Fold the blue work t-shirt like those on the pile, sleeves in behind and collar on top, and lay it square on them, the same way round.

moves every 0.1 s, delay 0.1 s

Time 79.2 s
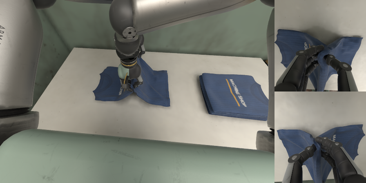C558 R488599323500600500400500508007t500483644i523496645m500507647r477500645e557505309 L492599376500600500600500492005t500516645i523501644m500494647r477502646e442510321 E505558

R500479500e501489493 L500479499
R500480499 L500480499
R500480498 L500480499
R500482499 L500482498
R500483499e498487490 L501483498
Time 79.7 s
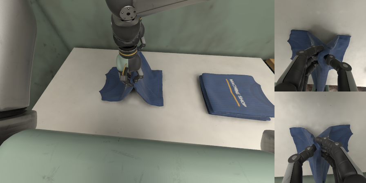C558 R488587323500600500400500508007t500483644i523496645m500507647r477500645e558497304 L492587376500600500600500492005t500516645i523501644m500494647r477502646e444503318 E505558

R500484498e497485488 L500484499
R500485498e497487490 L500485498
R500487499e498491493 L500486499
R500489499 L500488499
R500493499
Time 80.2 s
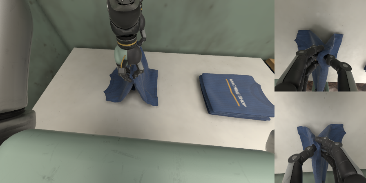C558 R488581323500600500400500508007t500483644i523496645m500507647r477500645e558491300 L492580377500600500600500492005t500516645i523501644m500493647r477502646e446500316 E505558

L500498499
hold
hold
hold
hold
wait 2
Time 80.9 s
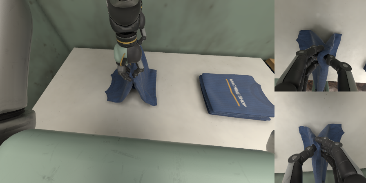C558 R488579323500600500400500508007t500483644i523496645m500507647r477500645e558490299 L492579377500600500600500492005t500516645i523501644m500493647r477502646e447500315 E505558

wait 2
L500498498
R501495499e499497501 L500495498e502496500
R501489499e499491501 L500490498e502490500
R500484499e499485501 L500484499e502486501
R500480498e498481501 L501479499e502482501
R500476498e498478500 L501475499e503479500
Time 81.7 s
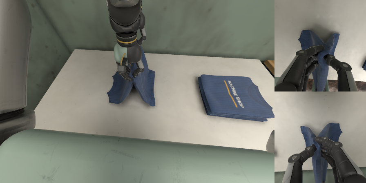C558 R488579323500600500400500508007t500483644i523496645m500507647r477500645e558491299 L492579376500600500600500492005t500516645i523501644m500493647r477502646e447500315 E505558

R500472499e499477499 L500472498e504478499
R500472499e499478499 L500473498e504479499
R500476499e499479500 L500476499e503480500
R501479499e499479501 L500478499e502481501
R501479499e499480501 L500478499e502481501
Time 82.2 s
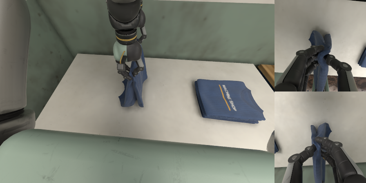C558 R488578323500600500400500508007t500483644i523496645m500507647r477500645e558491298 L492578377500600500600500492005t500516645i523501644m500493647r477502646e448500314 E505558

R500478498e499480501 L500478499e502481501
R500477498e498479501 L500477498e502480501
R500477498e498479501 L500477498e502480501
R500478499e498479501 L500478498e502481501
R500478499e499479500 L500478498e502481501
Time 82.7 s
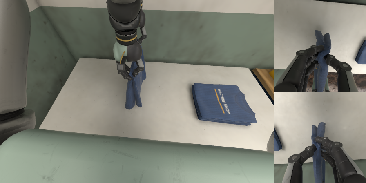C558 R488578323500600500400500508007t500483644i523496645m500507647r477500645e558490298 L492578376500600500600500492005t500516645i523501644m500493647r477502646e447499314 E505558

R500478499e499480501 L500478499e502481501
R500478498e499480501 L500477499e502480501
R500478498e499480501 L500478498e502481501
R501478499e499479500 L500478498e502481501
R500478499e499479501 L500478498e502480501
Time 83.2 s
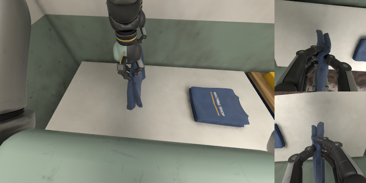C558 R488578323500600500400500508007t500483644i523496645m500507647r477500645e558491298 L492578376500600500600500492005t500516645i523501644m500493647r477502646e447500314 E505558

R500480498e499480502 L500480498e501481502
R500484498e499483503 L500484499e501484503
R500491499e499490502 L500491499e501491502
R500496499e499497501
hold
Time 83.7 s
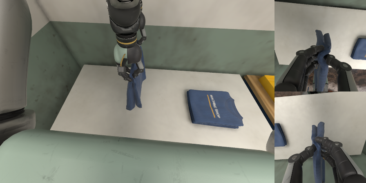C558 R488580323500600500400500508007t500483644i523496645m500507647r477500645e558491299 L492580377500600500600500492005t500516645i523501644m500493647r477502646e447499315 E505558

L500498498
hold
hold
hold
hold
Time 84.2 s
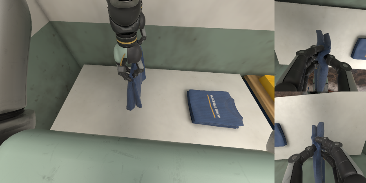C558 R488580323500600500400500508007t500483644i523496645m500507647r477500645e558490299 L492579376500600500600500492005t500516645i523501644m500493647r477502646e447499315 E505558

hold
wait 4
R503498497500497499500 L499499497500497499500
R507498497500495499500 L497498497501495499500
R509498497500493500500 L496498497501493500500
R511499496500492500500 L496498497500492500500
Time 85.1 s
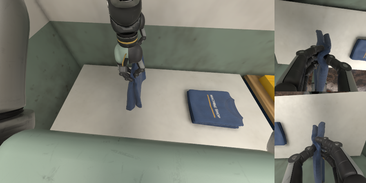C558 R489579323501600500400501505007t500483644i523496645m500507647r477500645e559490298 L492579376500600500600500495005t500516645i523501644m500493647r477502646e445499315 E505558

R513499496500491500500 L496499496500491500500e498497498
R514499497500490500500 L495499495500490500500
R514499497500489500500 L493498495500489500500
R515499498500488500500 L493499494500488500500
R516498499500488499500 L492499494500487500500e493499499
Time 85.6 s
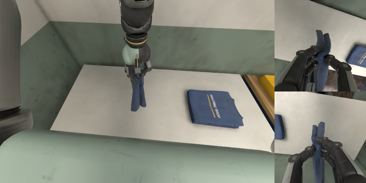C558 R496579322500600500401500486006t500483644i523495644m500507647r477499645e565489297 L489579375500600500599500513005t500516645i523502644m500493647r477502646e442498314 E505558

R517498499500487499500 L493499493500486500500e494496497
R518498499500486500500 L493498492500486500500e492497498
R518499499500486500500 L493498490500486500500
R518499500500485500500 L493498490500485500500
R518498502500485500500 L493498489500485500500e490498498
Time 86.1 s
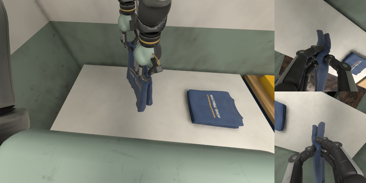C558 R505579322500600500407500462006t500484644i523495644m500508647r477499645e573488294 L485579371500600501593500538005t500515645i523502644m500493647r477502646e436496313 E505558

R518498503501485499500 L493499489500485500500e491495496
R518498503501484499500 L493499487500484500500e490496496
R518499503500484500500 L493498486500484500500m500518492
R517499504500484500500 L494498486500484500500
R517498506500485499500e507497493 L495498486500484500500e490498497
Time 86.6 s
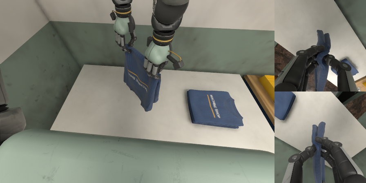C558 R515579324500600500422500437006t500484644i523495644m500508647r477499645e581487290 L482579366500600501578500563005t500515645i523502644m500493648r477502645e429494311 E505558

R516498506500485499500e505497493 L496499485500484500500e492495494
R514499506501485500500e506498495 L496498484500485500500e492496495
R514498506501485500500 L497498484500485499500e491499498
R513498507500485499500 L498498484500485499500e493498497
R512499508500485499500 L498499484500486500500e496495494
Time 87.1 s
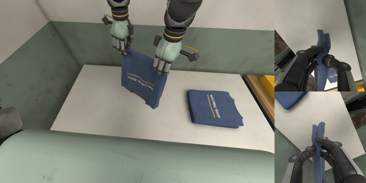C558 R524578328500600500446500416006t500484644i523495644m500508647r477498645e585486286 L479578357500600501554499584004t500514644i523502644m500492648r477502645e421492308 E505558

R511499508500486500500 L498499485500486500500e496496496
R511499507500487500500 L499499485500486500500
R509498506501487500500 L500499485500487500500
R508498506501488500500 L501499485499488500500
R507499506500489500500 L501498485499489500500
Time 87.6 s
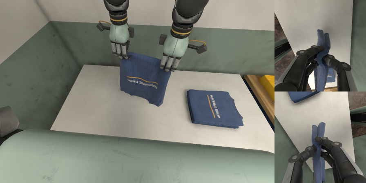C558 R530578333500600500469500405005t500485644i523495644m500508647r477498645e586485285 L479578350499600501531499595004t500514644i523503643m500492648r477502645e418491306 E505558

R506499506500489500500 L501498487500490500500e498497496
R505499506500490500500 L501499488500490500500e500494494
R505499505501492500500 L502499489500491500500e500495495
R504499503501493500500 L502498490500492499500e500498498
R503498503500494500500 L501499492500494500500
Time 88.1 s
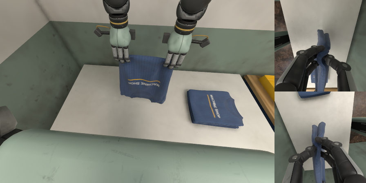C558 R533578337500600500487500401005t500485644i523495644m500508647r477498645e586485285 L480578344499600500513500599004t500514644i523503643m500492648r477502645e417489304 E505558

R501499501500496499500 L500499495500497500500
R500499500
hold
hold
hold
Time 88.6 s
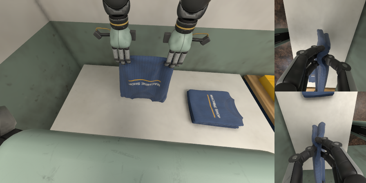C558 R534578338501600500492500400005t500485644i523495644m500508647r477498645e586485285 L480578342500600500509500600004t500514644i523503643m500492648r477502645e417489304 E505558

hold
R500499498
hold
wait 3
L500499498501499500500
hold
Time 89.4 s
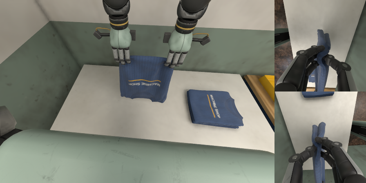C558 R534578338501600500492500400005t500485644i523495644m500508647r477498645e586485285 L480578342500600500509500600004t500514644i523503643m500492648r477502645e416489304 E505558

hold
hold
hold
R503499499499498501500 L503499496499498500500
R507499499499496500500 L507499493499496500500
R511499500499494500500 L511499490499495500500
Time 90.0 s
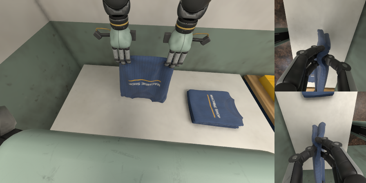C558 R534578338500600500493500400005t500485644i523495644m500508647r477498645e586485285 L481578342500600500507500600004t500514644i523503643m500492648r477502645e417489304 E505558

R512498500499494500500 L512499489499494500500
R513498500499493500500 L513498488498493500500
R514499500498492499500e505506504 L514498487498493500500
R515499501498492499500e505506505 L516498485498492499500
R516499502498492499500 L517499485498491499500
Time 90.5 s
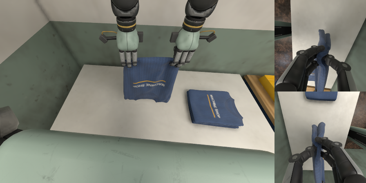C558 R542578339501600497506496400005t500485644i523495644m500508647r477498645e589486284 L488577336499600497494503600004t500514644i523503643m500492648r477502645e422489306 E505558

R516498501498491499500 L518499485497491499500
R516498501498490499500 L519499484497490500500
R517498501498490499500 L520498483497490499500
R518498501498489498500 L521498482497490499500
R517498501498489498500 L522498482497489499500
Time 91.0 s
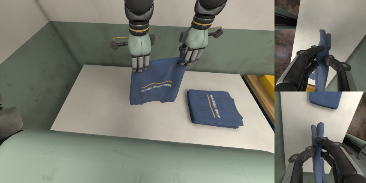C558 R551577340503600493524492403005t500485644i523495644m500508647r477498645e590485283 L499577328502600492477508597004t500513644i523503643m500492648r477502645e428491309 E505558

R517498502498489498500 L523498482498488499500
R518498502498489498500 L525498481498488498500
R517498501498488498500 L525499481497489498500e515504504
R516498501498488498500e500503504 L525498481497489498500
R516498500498488498500e500504505 L526498481497488498500
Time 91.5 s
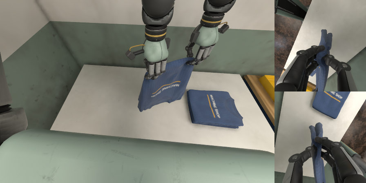C558 R561577341508599490544488411005t500485644i523495644m500508648r477498645e589484282 L512577318505599488457514589004t500513644i523503643m500492648r477502645e435493311 E505558

R517498500498488498500 L528498481497487498500
R516498500498488497500 L528498482497488498500
R515498500498488497500 L528498482497488498500
R514498500498488497500 L527499482498488498500
R514498499499488497500 L528498482498488497500
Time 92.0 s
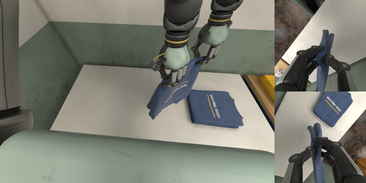C558 R570576342514598489562482423005t500485644i523495644m500509648r477498645e587483282 L528576309511598484438519576004t500513644i523503643m500492648r477502645e445497313 E505558

R514498498499488497500 L528498482498488497500
R513497498499488498500 L528498483498488497500
R512497498498489498500 L527498484498489497500
R511498498499489497500e499501501 L526498485498490497500
R511498498499489497500e502502501 L526498486498489497500
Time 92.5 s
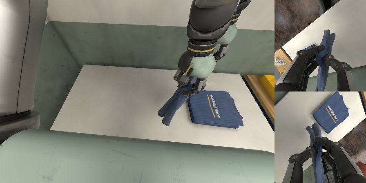C558 R578575342521597490576477439005t500486643i523494644m500509648r477498645e587482280 L544576300519597484424525561004t500513644i523503643m500492648r477502645e456501314 E505558

R510498497499490497500e504502501 L525498486498490497500
R509498497499491497500e504501500 L524498487499490497500
R508499497499491498500e504501499 L523499488499491498500
R508498497500491498500e504501498 L522499488499491498500
R508498496500492498500e504501498 L521499489499491497500
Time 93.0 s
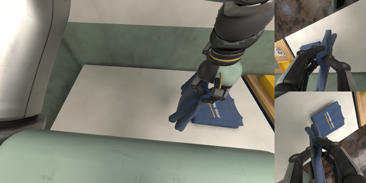C558 R583575341526596492584473453005t500486643i523494644m500509648r477498645e589482279 L557575295525596485416529547004t500513644i523503643m500492648r477502645e464503313 E505558

R507498496500492498500e504501498 L519498490499492497500
R505498497500493498500e503501499 L517498492499493498500
R504498497500494498500e503501499 L515498492500494498500
R504498497500494498500e503502499 L513498493500494498500
R503498497500495499500 L511499494500495499500
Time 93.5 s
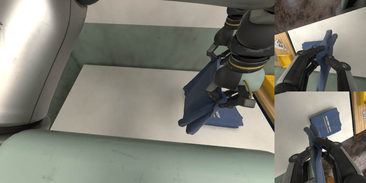C558 R588575340530595496589470466005t500486643i523494644m500509648r477498645e592482276 L569575290531594488412533533004t500513644i523503643m500492648r477502645e473505310 E505558

R501499498 L506499496
L501499498500499499500
hold
hold
hold
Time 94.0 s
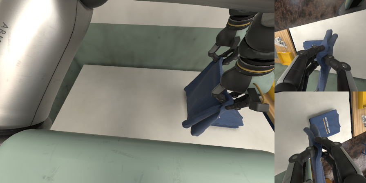C558 R589575340531595497590470469005t500486643i523494644m500509648r477498645e592482276 L572575289532594489411534530004t500513644i523503643m500492648r477502645e474505309 E505558

hold
R499498498
L498499498
L497499498
hold
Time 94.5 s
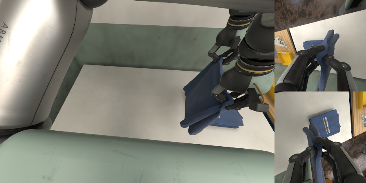C558 R588575340531595497590470469005t500486643i523494644m500509648r477498645e592482276 L571575289532594489411534530004t500513644i523503643m500492648r477502645e474505309 E505558

hold
hold
E496500
E476501
E446503
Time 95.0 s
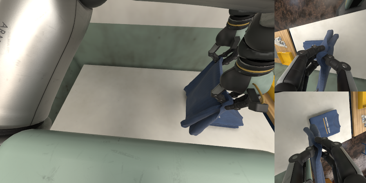C558 R588575340531595497590470470005t500486643i523494644m500509648r477498645e592482276 L571575289532594489411534530004t500513644i523503643m500492648r477502645e474505309 E505558

E417505
E402507
E408506
E434505
hold
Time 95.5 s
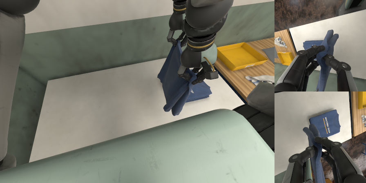C560 R535574370529595510595470511005t500486643i523494644m500509648r477498645e566482314 L541574317534594504407534489004t500513644i523503643m500492648r477502645e444504293 E480560

hold
hold
hold
hold
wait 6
B500499500
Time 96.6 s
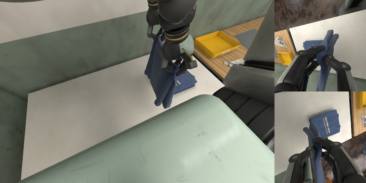C560 R523574373528595513594470519005t500486643i523494644m500509648r477498645e559482320 L534574320533594507408534481004t500513644i523503643m500492648r477502645e439504289 E475560

B500494501
B499488503
B498482505
B498476506
B498469508
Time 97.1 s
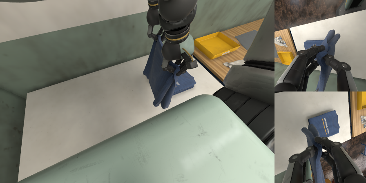C560 R524574373528595513593470519005t500486643i523494644m500509648r477498645e560482320 L534574321534594507408534482004t500513644i523503643m500492648r477502645e441504289 E475560

B497464509
B496460510
B496455511
B497451512
B496446514
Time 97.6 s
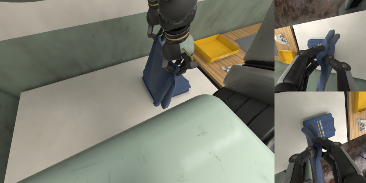C560 R524574373528595513593470519005t500486643i523494644m500509648r477498645e560482320 L534574321534594507408534482004t500513644i523503643m500492648r477502645e440504290 E475560

B496444514
B496441515
B496440515
B495437516
B495438516
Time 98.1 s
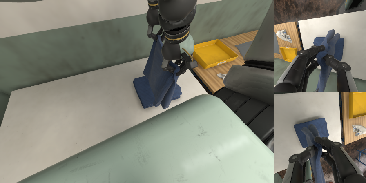C560 R524574373528595513594470519005t500486643i523494644m500509648r477498645e559482320 L534574320533594507408534481004t500513644i523503643m500492648r477502645e440504289 E475560

B495437516
B495436516
B495438515
B496440515
B496442514
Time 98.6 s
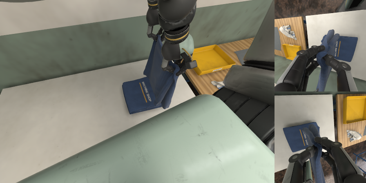C560 R523574373528595513594470519005t500486643i523494644m500509648r477498645e558482320 L534574320533594507408534481004t500513644i523503643m500492648r477502645e439504289 E475560

B496445514
B496450513
B496453512
B497458510
B497463509
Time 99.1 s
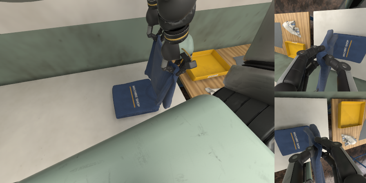C560 R523574373528595513594470519005t500486643i523494644m500509648r477498645e558482319 L534574320533594507408534481004t500513644i523504643m500492648r477502645e438504289 E475560

B497468508
B498474507
B499480505
B499486504
B499492502
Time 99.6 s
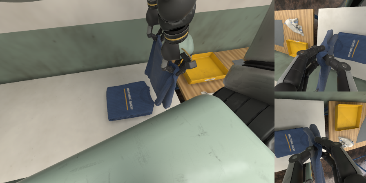C560 R523574373528595513594470519005t500486643i523494644m500509648r477498645e558482319 L533574320533594507408534481004t500513644i523504643m500492648r477502645e438504289 E475560

hold
hold
hold
hold
hold
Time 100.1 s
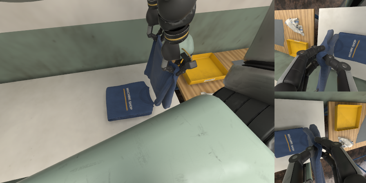C560 R523574373528595513593470519005t500486643i523494644m500509648r477498645e559482320 L534574320534594507408534482004t500513644i523504643m500492648r477502645e439504289 E475560

hold
hold
hold
hold
hold
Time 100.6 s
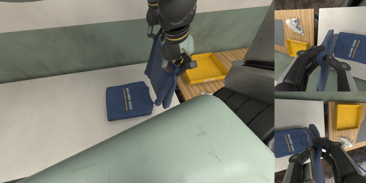C560 R523574373528595513594470519005t500486643i523494644m500509648r477498645e559482320 L534574320533594507408534482004t500513644i523504643m500492648r477502645e439504289 E475560

hold
hold
hold
hold
hold
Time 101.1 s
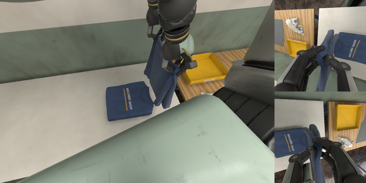C560 R523574373528595513594470519005t500486643i523494644m500509648r477498645e559482319 L534574320533594507408534481004t500513644i523504643m500492648r477502645e439504289 E475560

hold
hold
hold
hold
hold
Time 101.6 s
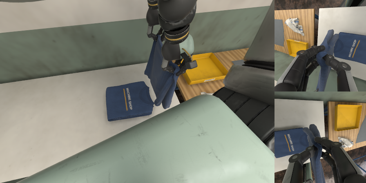C560 R523574373528595513594470519005t500486643i523494644m500509648r477498645e559482320 L534574320533594507408534481004t500513644i523504643m500492648r477502645e439504289 E475560

hold
hold
hold
hold
hold
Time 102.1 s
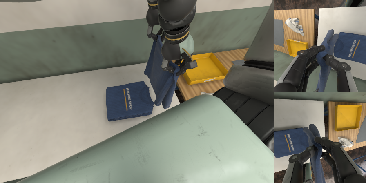C560 R523574373528595513594470519005t500486643i523494644m500509648r477498645e559482320 L534574320533594507408534481004t500513644i523504643m500492648r477502645e439504289 E475560

hold
hold
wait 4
R499500498 L499500498
R499506498e498508502 L499506498e500508500
R499514498e498517501 L499515498e500516500
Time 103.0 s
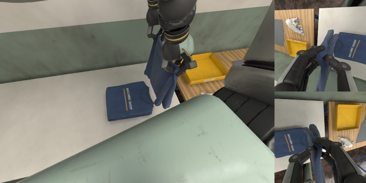C560 R523574373528595513594470519005t500486643i523494644m500509648r477498645e559482320 L534574320533594507408534482004t500513644i523504643m500491648r477502645e439504289 E475560

R500522498e499523502 L499522498e501523501
R500524499e499524503 L499524499e500524502
R500524499e499523503 L500524498e500524502
R499520498e498522502 L500521498e501522501
R499517498e498520501 L499517497e501519500
